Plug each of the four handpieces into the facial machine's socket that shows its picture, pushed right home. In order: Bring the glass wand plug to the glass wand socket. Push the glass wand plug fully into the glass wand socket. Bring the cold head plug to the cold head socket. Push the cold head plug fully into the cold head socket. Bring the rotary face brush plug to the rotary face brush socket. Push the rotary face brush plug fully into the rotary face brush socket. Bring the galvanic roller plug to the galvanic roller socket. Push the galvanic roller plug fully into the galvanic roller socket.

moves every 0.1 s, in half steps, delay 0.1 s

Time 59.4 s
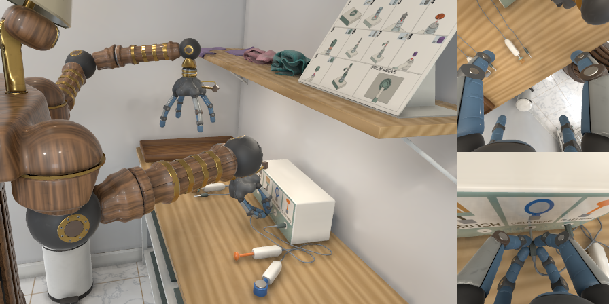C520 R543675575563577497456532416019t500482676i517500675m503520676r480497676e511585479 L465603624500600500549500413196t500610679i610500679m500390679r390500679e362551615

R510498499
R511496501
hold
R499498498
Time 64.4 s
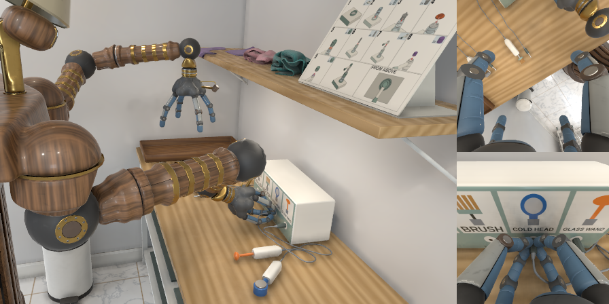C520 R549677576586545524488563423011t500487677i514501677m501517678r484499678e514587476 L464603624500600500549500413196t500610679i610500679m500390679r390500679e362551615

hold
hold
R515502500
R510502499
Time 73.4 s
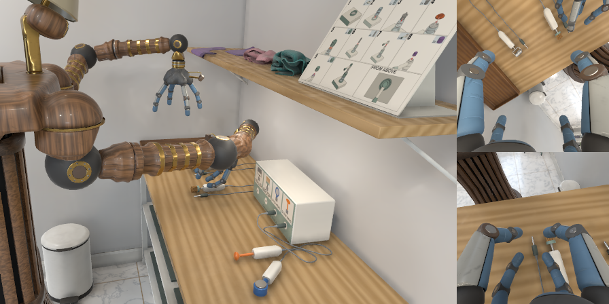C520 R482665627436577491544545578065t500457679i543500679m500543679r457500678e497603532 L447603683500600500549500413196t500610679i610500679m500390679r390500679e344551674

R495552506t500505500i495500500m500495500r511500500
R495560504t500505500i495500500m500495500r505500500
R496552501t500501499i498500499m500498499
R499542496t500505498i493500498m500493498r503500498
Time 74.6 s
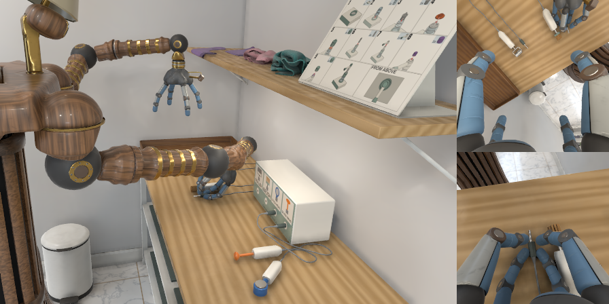C520 R482684629436577491544546577027t500476675i522500674m501523675r478499674e492612537 L447603683500600500548500413196t500610679i610500679m500390679r390500679e344551674

Rm499512506r488502506
Ri503500501m499512504r489502504
Rm498511504r489502504
Rt500502500i497500500m499503502r497501502
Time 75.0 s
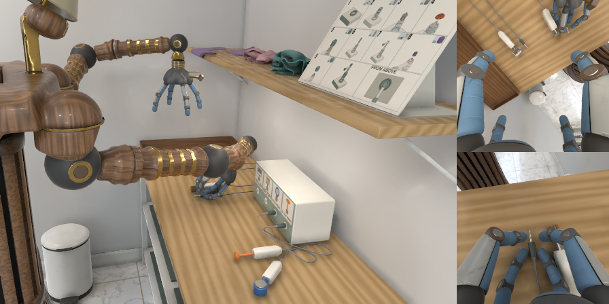C520 R482683629436577492545545577039t500469678i531500679m501528678r472499678e492612537 L447603683500600500549500413196t500610679i610500679m500390679r390500679e344551674

R498506494t500508500i492500500m499494501r506501501
Rt500511500i488500500m499490501r510501501
R496508495t500511500i488500500m498489500r511501500
Rt500501500i499500499m498500499r500501499
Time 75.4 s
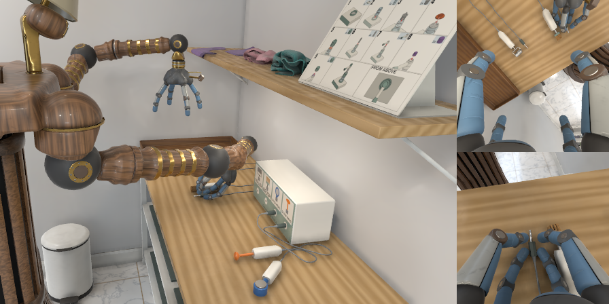C520 R482684628436577492545545577028t500476679i525500679m502523679r477499679e492612537 L447603683500600500548500413196t500610679i610500679m500390679r390500679e344551674

R495504497t500499498i498500497m497498497r502503497
R497504497t500500497i497500495m497496495r505503495
Ri496500497m497495497r505503497
R496502495
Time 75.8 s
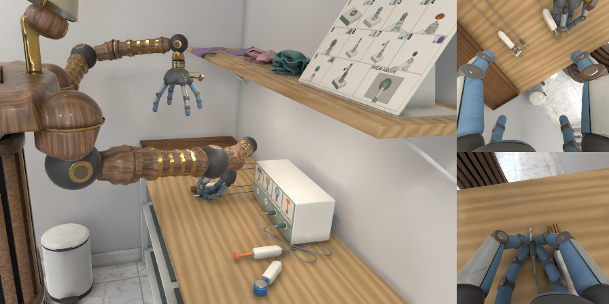C520 R482685629436577492545545577021t500479677i519500676m503520677r480497677e492612537 L447603683500600500548500413196t500610679i610500679m500390679r390500679e344551674

hold
hold
R499492496
R499484496
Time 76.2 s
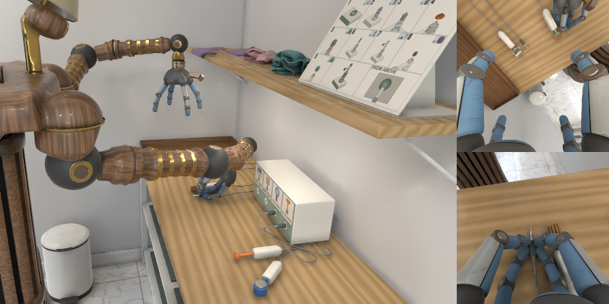C520 R482685628436577492545545577019t500480676i517500675m503519676r481496676e492613537 L447603683500600500548500413196t500610679i610500679m500390679r390500679e344551674

R497472497
R497462497
R499452496
R498448494
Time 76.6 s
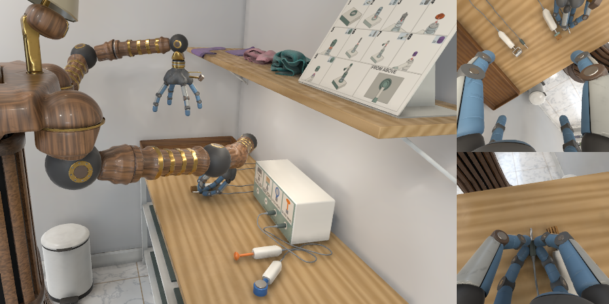C520 R482680629436577492545545577019t500481676i517500675m503519676r480496677e493610536 L447603683500600500548500413196t500610679i610500679m500390679r390500679e344551674

R499464496
R499488496
hold
hold
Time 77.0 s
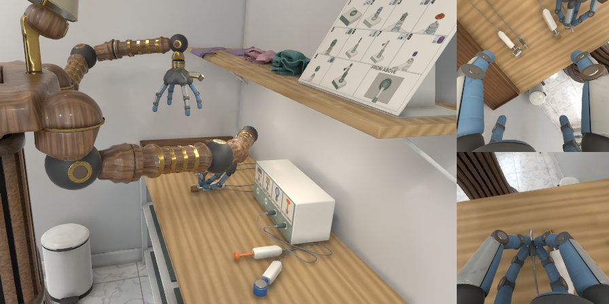C520 R482673628436577492545545577019t500481676i517500675m503519676r480496677e495607535 L447603683500600500548500413196t500610679i610500679m500390679r390500679e344551674

hold
hold
R497498497
hold
R497498497
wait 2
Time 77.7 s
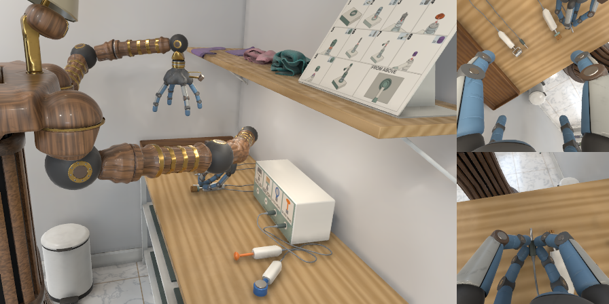C520 R482673628436577492545546577019t500481676i517500675m503519676r480496677e495607535 L447603683500600500548500413196t500610679i610500679m500390679r390500679e344551674

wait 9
R501494496499512498500e511494488
R505488494501524497500
R512482490501536497500
R513480488501546497500
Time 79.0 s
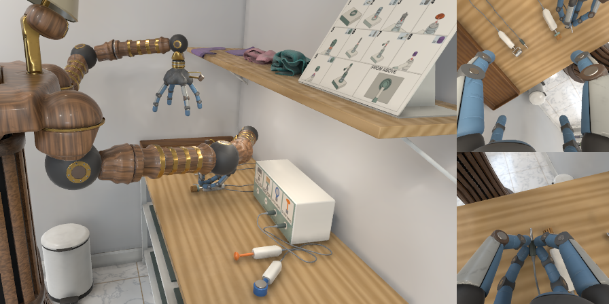C520 R482672628437578499554545571019t500481676i517500675m503519676r480496677e499606530 L447603683500600500548500413196t500610679i610500679m500390679r390500679e344551674

R515480487501552497500
R515480489501552497500
R515480489499552498500
R515480487499552498500
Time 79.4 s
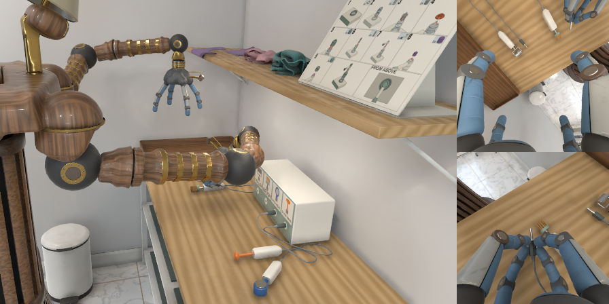C520 R486668627443579522578543545019t500481676i517500675m503519676r480496677e511605510 L447603683500600500548500413196t500610679i610500679m500390679r390500679e344551674

R519482486501550497500
R521482485501550497500
R522484483499552498500e520460442
R523484480499552498500e516452449
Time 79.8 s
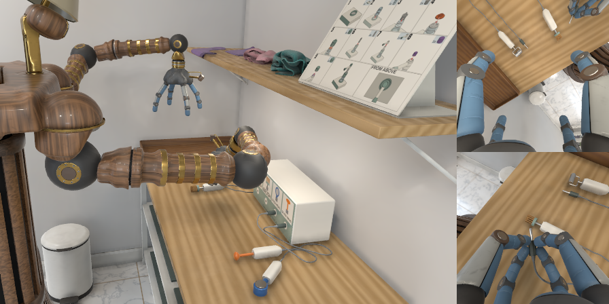C520 R490665626458580542590542511019t500481676i517500675m503519676r480496677e517600494 L447603683500600500549500413196t500610679i610500679m500390679r390500679e344551674

R525486480499550498500e513448454
R527488479499550498500e507440462
R530490476499550496500
R530490474497550497500
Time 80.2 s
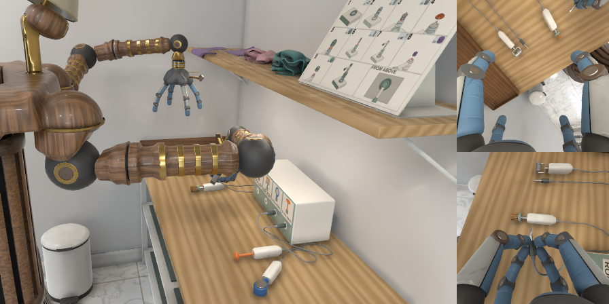C520 R497662622478582554588540475019t500481676i517500675m503519676r480496677e520587483 L447603683500600500549500413196t500610679i610500679m500390679r390500679e344551674

R527492473497550497500
R530494474497550497500e494450494
R529496472495552497500e498484494
R531498472496552499500e499496503
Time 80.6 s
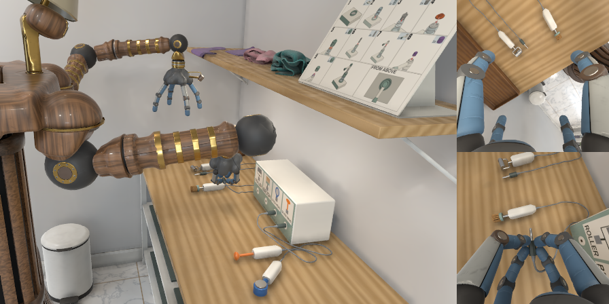C520 R505661617501583556574537443019t500481676i517500675m503519676r480496677e519571479 L447603683500600500549500413196t500610679i610500679m500390679r390500679e344551674

R529498472496552499500
R527500471495552497500
R524504470495552497500
R526508469495554497500
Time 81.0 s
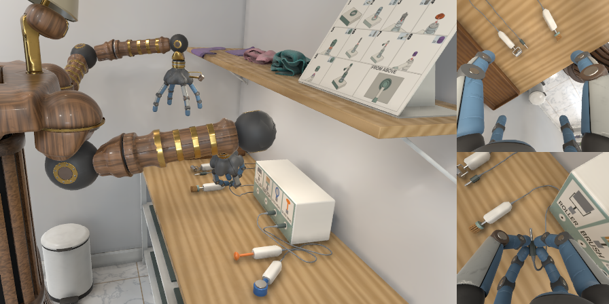C520 R512662610523585548546534418019t500481676i517500675m503519676r480496677e518568480 L447603683500600500548500413196t500610679i610500679m500390679r390500679e344551674

R526512469495554497500
R524516470495554497500
R524520470496554495500
R522522470498552494500
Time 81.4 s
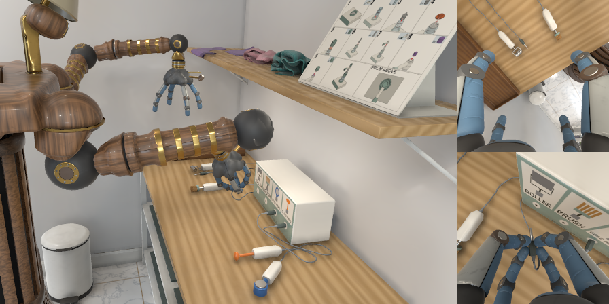C520 R519665604541585533510531406019t500481676i517500675m503519676r480496677e517569485 L447603683500600500548500413196t500610679i610500679m500390679r390500679e344551674

R525526471500552492500
R526530475500552492500e489522554
R526530482500546492500
R525526486500540492500m497496498
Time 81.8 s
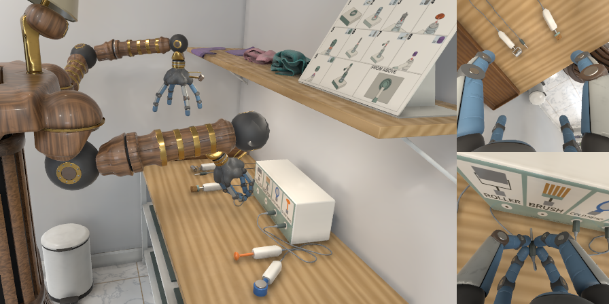C520 R525670598555582515475532409019t500481676i517500675m503519676r480496677e516572494 L447603683500600500548500413196t500610679i610500679m500390679r390500679e344551674

R520520490501530491500
R515514493501520491500
R507508496
R501502497
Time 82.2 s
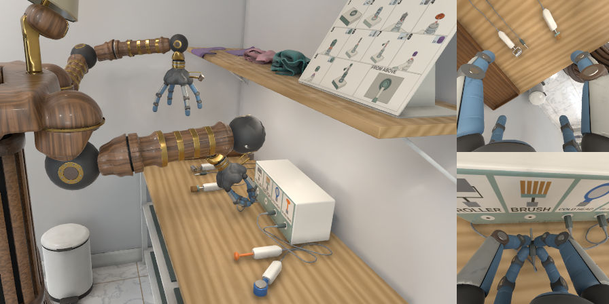C520 R530675596561579504460535416019t500481676i517500675m503519676r480496677e514577501 L447603683500600500548500413196t500610679i610500679m500390679r390500679e344551674

R499498496500500500500
hold
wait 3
R518498505501500497500
R535498512
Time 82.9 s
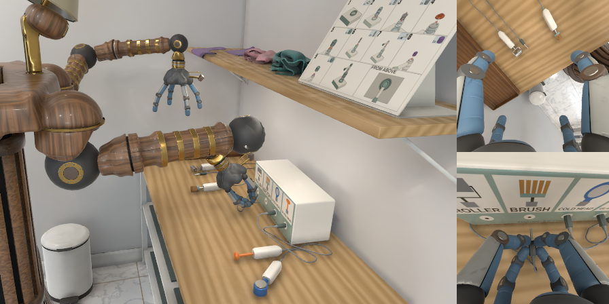C520 R530675596561579503460535416019t500481676i517500675m503519676r480496677e514577501 L447603683500600500548500413196t500610679i610500679m500390679r390500679e344551674

R530498509
R518498503
R513498500
R511498501
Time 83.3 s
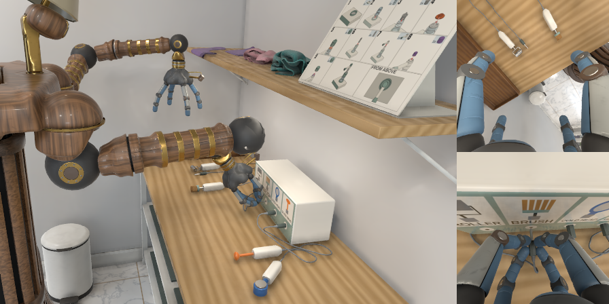C520 R536675598562578503460536416019t500481676i517500675m503519676r480496677e514578502 L447603683500600500548500413196t500610679i610500679m500390679r390500679e344551674

R511498501
R509498501
hold
R501498497
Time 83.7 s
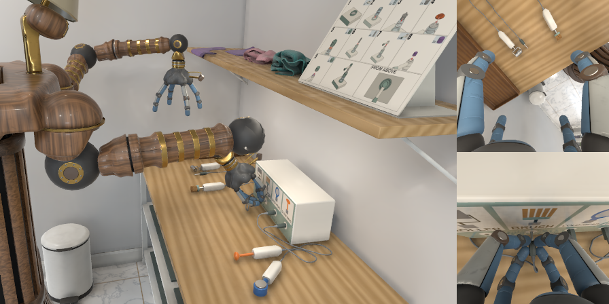C520 R539675599562578504460536416019t500481676i517500675m503519676r480496677e514579502 L447603683500600500548500413196t500610679i610500679m500390679r390500679e344551674

hold
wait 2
R499498498
hold
R500498500
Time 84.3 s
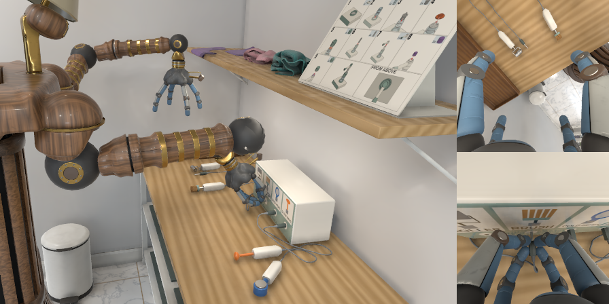C520 R539675599562578504460536416019t500481676i517500675m503520676r480496677e514579502 L447603683500600500548500413196t500610679i610500679m500390679r390500679e344551674

hold
hold
hold
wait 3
R499504496507498489500t500499501i502500501m497498499r502504499
